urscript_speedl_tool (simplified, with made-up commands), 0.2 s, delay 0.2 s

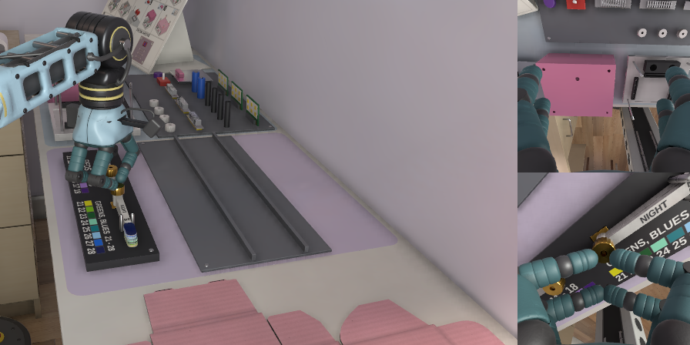R -195 402 754, 0 100 -1, -27 0 -96, 8, tips 19 -12 109, 19 12 109, -19 6 108, -19 -6 108. L -259 192 1292, 0 100 0, 38 0 -92, 112, tips 19 66 131, 19 -66 131, -19 -66 131, -19 66 131. Base. Camera 1216, 3 43 90, 100 -8 0

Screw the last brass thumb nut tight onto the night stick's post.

right: speedl(in_tool([0.001, -0.001, -0.005, 0.00, 0.01, 0.02]), a=5)
right: rq_move(238)
right: set_thumb([0.000, -0.019, 0.011])
right: set_index([0.000, 0.032, 0.017])
right: set_middle([0.000, 0.029, 0.013])
right: set_ring([0.000, -0.029, 0.013])
left: speedl(in_tool([0.000, 0.000, 0.000, 0.00, 0.00, 0.00]), a=5)
left: rq_move(0)
left: set_thumb([0.000, 0.000, 0.000])
left: set_index([0.000, 0.000, 0.000])
left: set_middle([0.000, 0.000, 0.000])
left: set_ring([0.000, 0.000, 0.000])
set_base([0.000, 0.000, 0.00])
